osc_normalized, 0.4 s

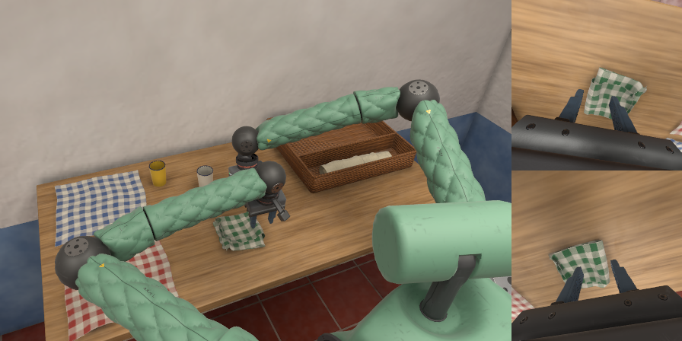R 744 -30 88, -17 3 -98, -14 -99 0, 51. L 637 -19 88, 17 -3 -98, 14 99 -1, 48. Base. Camera -130 466 1019, 67 -40 -63, -48 -87 4

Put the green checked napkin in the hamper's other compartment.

[0.012, -0.021, -0.160, 0.051, -0.004, -0.014, 0.21, 0.041, -0.010, -0.159, 0.058, -0.015, -0.014, 0.13, 0.000, 0.000, 0.000]
